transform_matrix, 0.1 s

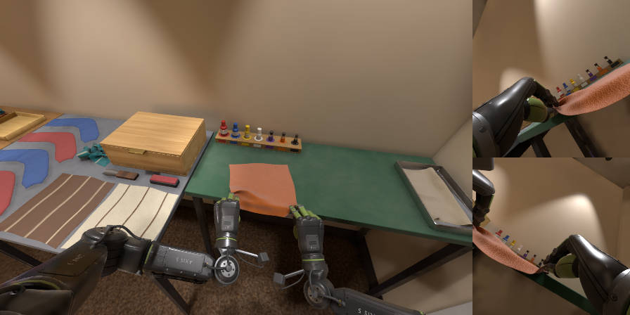R 479 -113 21, 93 20 -30, 29 7 95, 0, tips 15 42 125, 24 50 126, 6 48 126, -10 43 56, -22 42 51. L 484 91 18, 87 13 -48, -47 -7 -88, 0, tips 16 -38 126, 24 -51 126, 7 -50 127, -10 -43 56, -22 -42 50. Base. Head 10 42. Camera 104 14 567, 73 13 -67, 18 -98 0
right matrix: -0.216 0.294 0.931 0.479 0.976 0.069 0.204 -0.113 -0.005 0.953 -0.302 0.021; gripper: 0.000; thumb: 0.015 0.042 0.125; index: 0.024 0.050 0.126; middle: 0.006 0.048 0.126; ring: -0.010 0.043 0.056; little: -0.022 0.042 0.051
left matrix: 0.148 -0.473 0.869 0.484 -0.989 -0.066 0.132 0.091 -0.005 -0.879 -0.477 0.018; gripper: 0.000; thumb: 0.016 -0.038 0.126; index: 0.024 -0.051 0.126; middle: 0.007 -0.050 0.127; ring: -0.010 -0.043 0.056; little: -0.022 -0.042 0.050
base: 0.000 0.000 0.000
head: 0.176 0.734

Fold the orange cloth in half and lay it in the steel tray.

right matrix: -0.215 0.294 0.931 0.479 0.977 0.070 0.204 -0.113 -0.005 0.953 -0.302 0.018; thumb: 0.016 0.056 0.121; index: 0.022 0.044 0.124; middle: 0.005 0.041 0.123; ring: -0.011 0.043 0.055
left matrix: 0.148 -0.473 0.869 0.483 -0.989 -0.066 0.132 0.091 -0.005 -0.879 -0.477 0.016; thumb: 0.016 -0.054 0.120; index: 0.022 -0.044 0.123; middle: 0.006 -0.041 0.122; ring: -0.010 -0.043 0.055
head: 0.178 0.734
